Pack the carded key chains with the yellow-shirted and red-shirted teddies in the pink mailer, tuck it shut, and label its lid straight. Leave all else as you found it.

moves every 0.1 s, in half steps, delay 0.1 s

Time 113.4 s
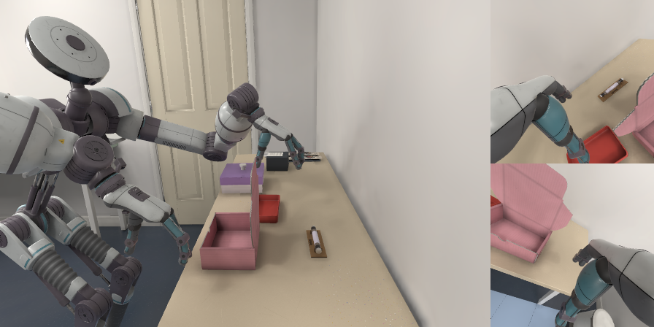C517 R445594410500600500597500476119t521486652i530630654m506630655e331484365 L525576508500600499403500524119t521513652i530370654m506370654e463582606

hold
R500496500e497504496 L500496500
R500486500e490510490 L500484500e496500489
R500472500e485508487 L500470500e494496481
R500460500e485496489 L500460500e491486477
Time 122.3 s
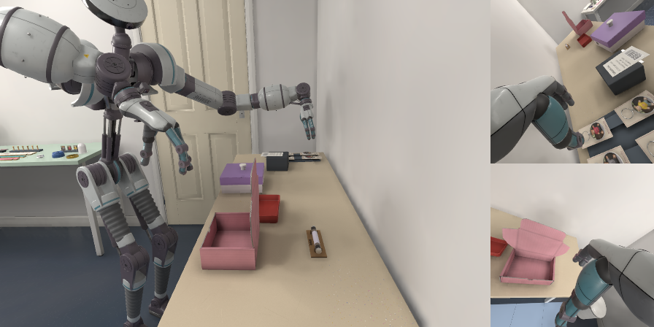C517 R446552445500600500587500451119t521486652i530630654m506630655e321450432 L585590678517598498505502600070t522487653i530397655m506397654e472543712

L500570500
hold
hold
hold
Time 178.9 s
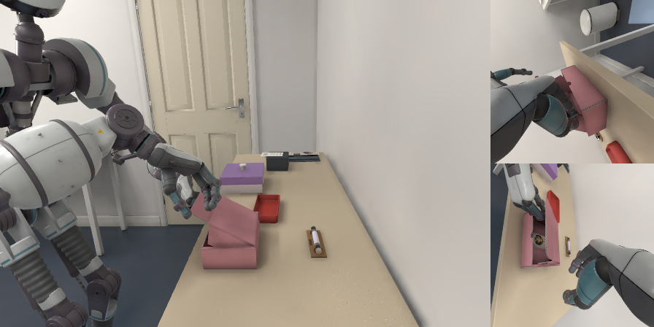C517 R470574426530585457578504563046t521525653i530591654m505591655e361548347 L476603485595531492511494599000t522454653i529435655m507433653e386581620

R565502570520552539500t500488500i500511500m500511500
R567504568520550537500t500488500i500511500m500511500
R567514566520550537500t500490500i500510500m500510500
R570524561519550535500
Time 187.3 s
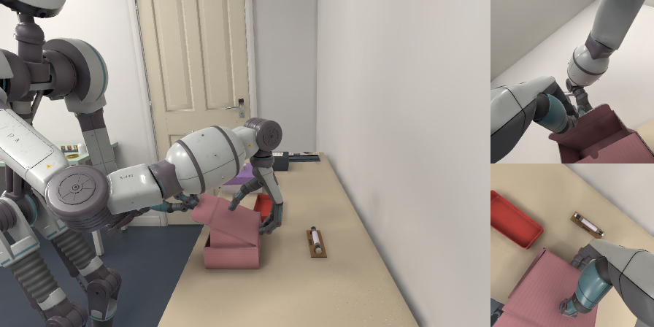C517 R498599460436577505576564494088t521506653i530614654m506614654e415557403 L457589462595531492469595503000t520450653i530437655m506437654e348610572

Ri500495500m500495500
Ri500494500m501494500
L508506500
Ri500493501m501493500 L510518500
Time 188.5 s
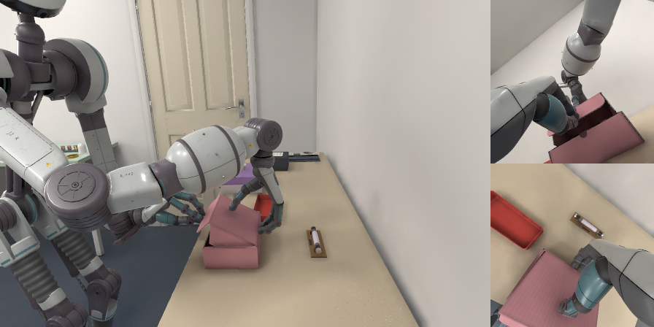C517 R498600460438579505578562494083t521505653i529608654m506608655e414557401 L462600462593537492463593503000t520451653i530440654m506437653e349610571

Ri500497500m501497499 L506504501501500504500i500500499
Ri500498500m501499499 Lt502492498i500501499
Ri500499500m501500500 Lt503491498i499502499
Ri500501500m500501500 L504500499
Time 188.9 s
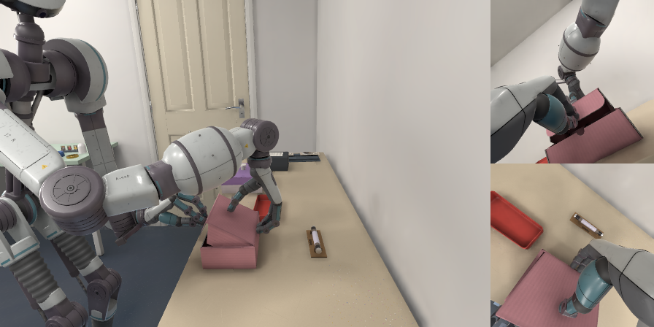C517 R498600460440580505579561494081t521505653i530607655m506606654e412558400 L463601462591541492460591504000t519451653i530440654m506437653e348611570

R498500502499500496500i500501500m500502500 L512498498500500508500
R496502503498500492500i500501500m500502500 L520498496501500514500t503493498i500500499
R492502502500500488500 L524498497501500516500e510502488
R492504500500500488500i500499500m499501500 L522500498502500512500e526500499
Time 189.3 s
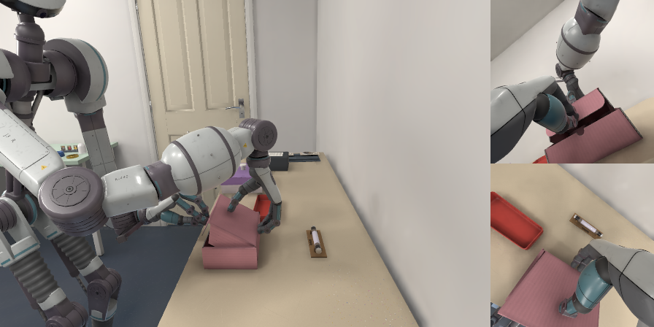C517 R498600460442581505581558494084t521505653i530610655m506610654e412558399 L465601462589545492455589504000t519451653i529440654m506437653e348611568

R492506500499500486500i500499500 L514502499e530498508
R490510502499500484500 L506504501500500502500e525498511
R488512500498500480500 L500506502e514498509
R488512500498500480500 L498506500e505500503
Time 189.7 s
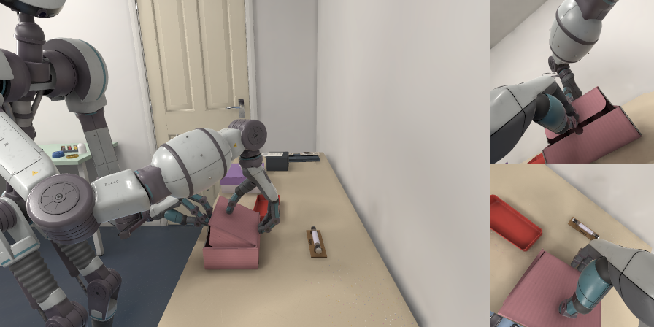C517 R497600460450587504587550493086t521504653i530610655m505611654e407561396 L467602461586550492450587505000t519452653i529441654m506437654e353611569

R488512500498500480500i500500499m500500501 L494508501e498500502
R488514500498500480500t500499501i500502500m500502501 L492510502t503493498i500498500
R486520501498500478500t500498500i500504500m500503500 L492510502t502497499i501496500m500499500
R484524503497500476500t500501500i500502500m500501499 L494508501
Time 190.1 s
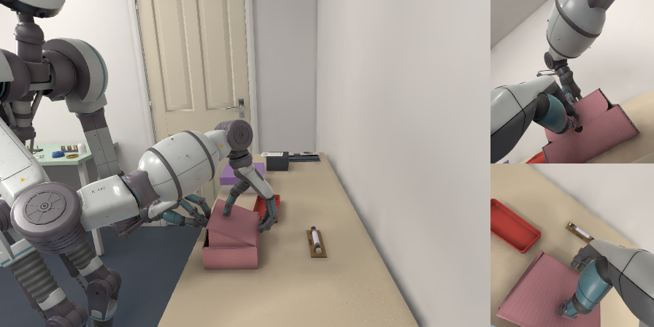C517 R496600460462592503592538493088t522502653i530610654m505611655e403563391 L465603462586550492450587504000t519451653i529440654m506437654e352610570

R484528501498498478500t500499500i500503500m500503499 L488506500
R484532499496498480500t501499501i500502500m500502500 L478502502t502496499i501497500
R485534499496500480500t501499501i500504500m500504500 L466494503501500504500i500497500m500500501
R488532500496500480500t501505501i500502500m500502500 L458482504502500508500i500497500
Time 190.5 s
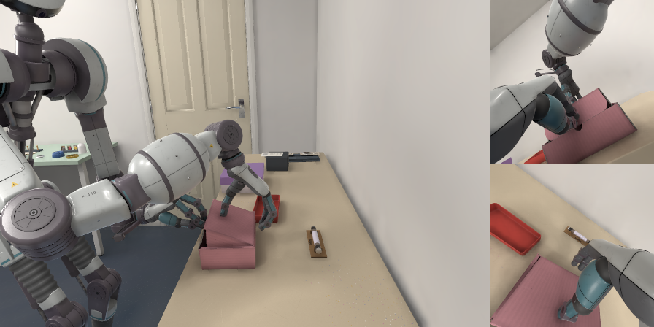C517 R495600460470595503595530493099t521495652i530614655m505614654e399565389 L462604462586550492450587504000t519452653i530440654m506436653e350610571

R488532500498500478500t501508502i500503500m500503500 L458470503500500510500i500496500
R487534498497500476500t501511502 L462462504500498512500i501496500
R485540499496500472500t502513503 L470456502500498512500t502497499i501496500e476500491
R489542498494500469500t502518503 L472454502502500512500i501496500e484500491
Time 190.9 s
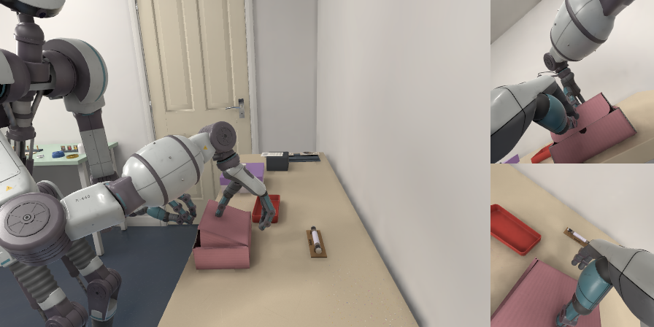C517 R494601461475597503596525493110t520487651i530617655m505617654e396567387 L454600463584554492446584505000t519452653i530439654m506436654e342610571

R487550498495500464500t502520503 L480452502502500512500i500496500e507502494
R485556499494500462500t502523503 L484454501501500514500i500496500e525504495
R485562497493502465500t503525503 L494468499500500510500i500496500e526504497
R506504499500500500500t503523503i500502500m501502500 L512522498501500496500i501496500e504498507
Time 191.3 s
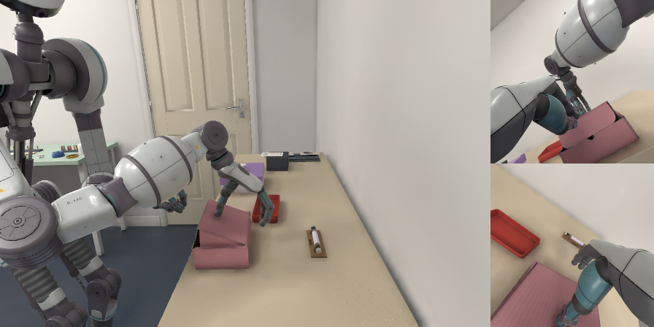C517 R494599461483598503598517493110t520487651i530618655m505618654e393567385 L448591463578562493439579505000t519452653i530439654m506436654e343610570

R508508498t504524503 Li501496500
Rt502512502 Li501496500
Rt500498501 Li501496500
Rt499494500 Lt501497499i500496500
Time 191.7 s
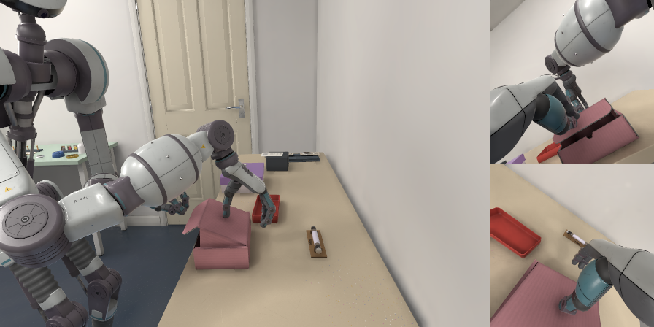C517 R495600461478598503597522493090t523510655i530620655m506620654e395567386 L449592463579561494439579506000t519452653i531439654m506436654e343610571

Rt499491499 L496500501i500496500
Rt499490498 Li500496500
Rt499491498 Li501496500
Rt499492499 Li501496500
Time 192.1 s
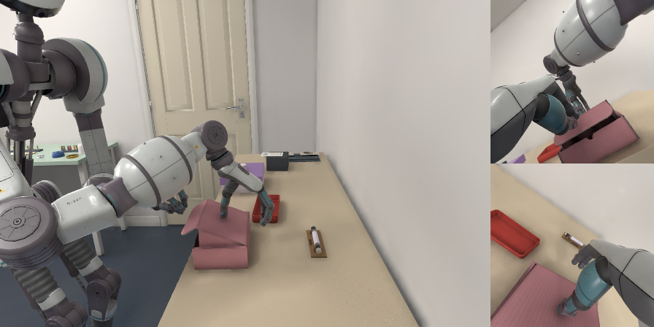C517 R494599461484599503598517493097t522502654i530620655m506620654e394567385 L448592463579561493439579506000t519452653i530439654m506436654e343610571

Rt499494499 Li501496500
Li500496500
Li500496500
L500502500i500496500
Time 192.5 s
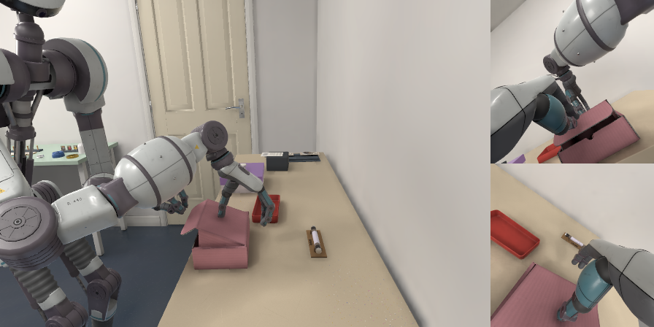C517 R494599461484599503598516493105t521495653i530620655m506620654e394567385 L448592463579561493439579506000t519451653i531439654m506436654e343610571

Li501496500
Li501496500
Rt500501500 Li501496500
Li501496500
Rt500501501 Li500496500
Li500496500
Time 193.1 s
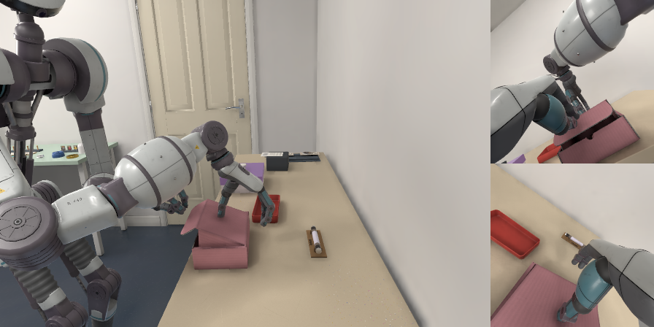C517 R494599461484599503598516493106t521494653i530620655m506620654e394567385 L448592463579561494439579506000t519451653i531439654m506436654e343610571

Rt500502501 Li500496500
Li501496500
Li501496500
Rt500502500 Li501496500
Li501496500
Rt501503500 Li500496500
Li500496500
Li500496500
Li501496500
Li501496500
Rt500501500 Li501496500
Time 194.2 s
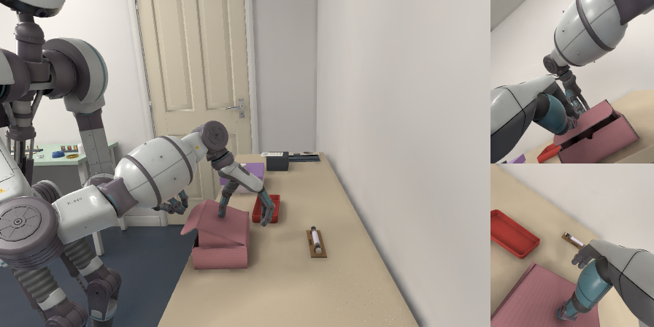C517 R494599461483599503598517493103t522496653i530620655m506620654e394567385 L448592463579561494439579506000t519451653i531439654m506436654e343610571

Li500496500
Li500496500
Li500496500
Li501496500
Li501496500
Li501496500
Li501496500
Li501496500
Li500496500
Li500496500
Li500496500
Li501496500
Li501496500
Li501496500
Li500496500
Li500496500
Rt499500501 Li500496500
Li501496500
Li501496500
Li501496500
Li501496500
Rt500500499 Li501495500
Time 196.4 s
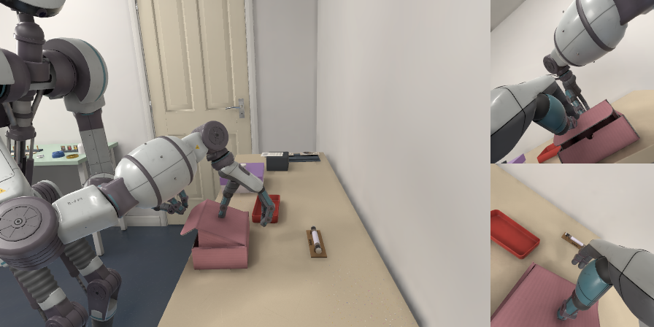C517 R494599461483599503598517493103t521496654i530620655m506620654e394567385 L448592463579561494439579506000t519451653i531439654m506436654e343610571

hold
Li500497500
R500502500500500502500i500497500m500497500 L498502498499498496500t501497499i500499500
R498504500500498508500t500504500i500495500m500496500 L489508498499496484500t501493498i499504499m500502499
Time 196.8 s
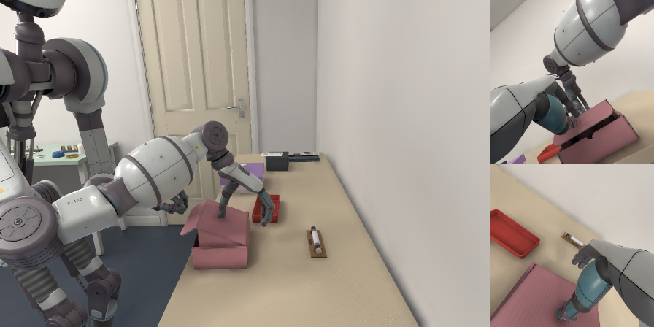C517 R494599461483599503598517493104t521496653i530620655m506620654e394567385 L448592463579561494439579506000t519450652i532435655m506436654e343610571

R498506500501498514500i500498500m500499500 L483514495497496474500t501490496i499507497m500503498
R498506500501498516500t500509501i500496501m500498500 L478518494498496470500t501492498i499506498
R498504500500498518500t500510501i500495501m500496500 L480518494498494470500t501500500i499500500m501500500
R498504500500498518500t500512501i500492501m500495500 L480518494498494470500t500501500
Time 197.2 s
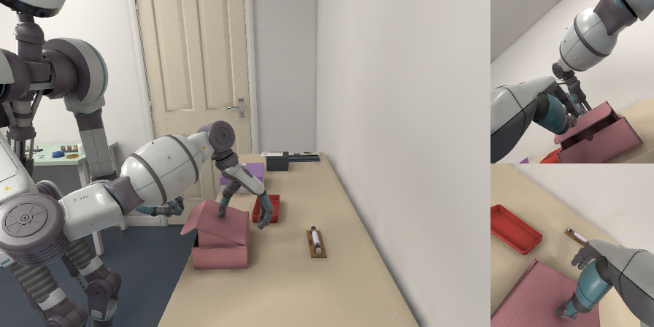C517 R493600461475597503597525494096t522500653i530616655m506617654e396566387 L446593463587549495451587503000t519447651i532436654m505437654e342610573

R498506500500498518500t500506500i500496500 L485514495499496474500
R498508500500498520500t500507500i500495500m500496500 L491510498499498484500m500501500
R498506502500498522500t500503499
R500506500500498522500t500507500i500495500m500495500
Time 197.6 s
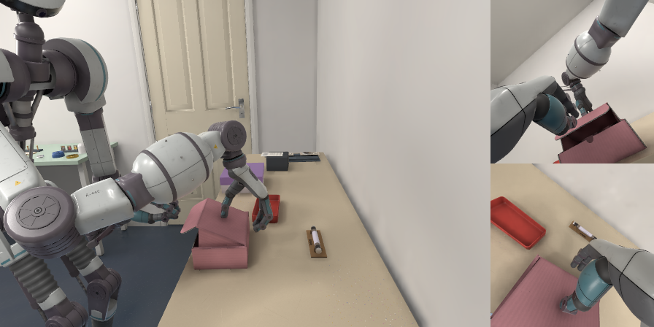C517 R492601461460592502591540496078t522512654i530608655m506611654e400564390 L443596462595532498468595500000t519449652i531435655m506436654e345610573

R498506500500498522500t500504499i500496499m500496500 Lt501498500
R498508500500498522500t500507499i500494499m500494500 Li500501499
R498506500500498518500t499493499i500502499m499499500 Li500502499
R500502502500498510500t499492500
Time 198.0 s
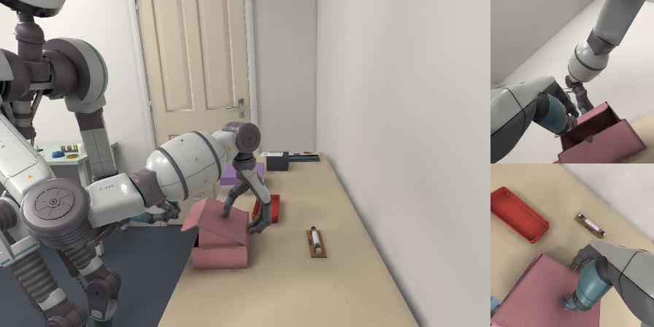C517 R491602461446584502584555497065t522518653i530602655m506605654e405562395 L443596462595532498468595500000t519449652i531435654m506436655e345610573

Rm500501500
Rt500497500
R498502498
hold
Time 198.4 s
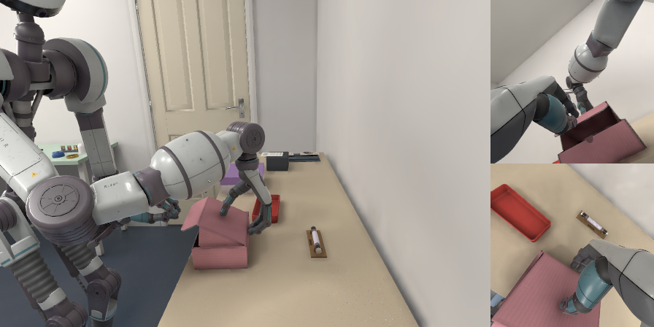C517 R491602461443582502582557498076t521510653i530606654m506606654e407561397 L443596462595532498468595500000t519449652i531436654m506436655e345610573

L500500500
Lt501498500
R498502500
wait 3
L514506497500500498500
